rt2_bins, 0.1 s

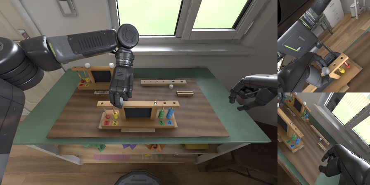R 360 -330 224, 0 1 -100, 96 27 1, 5, tips 15 32 125, 16 61 125, 6 44 74, -10 40 66, -21 39 60. L 412 72 179, 0 1 -100, 99 -17 0, 26, tips 15 -26 124, 24 -66 126, 6 -66 126, -10 -43 56, -22 -42 51. Base. Head 0 37. Camera 159 -2 488, 69 0 -72, 0 -100 0

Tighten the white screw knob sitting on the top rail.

0 128 128 128 128 128 128 242 128 128 128 128 128 128 128 128 128 128 128 128 128 128 128 128 128 128 128 128 162 158 128 128 128 128 128 128 128 127 128 128 129 130 128 129 130 128 128 128 128 128
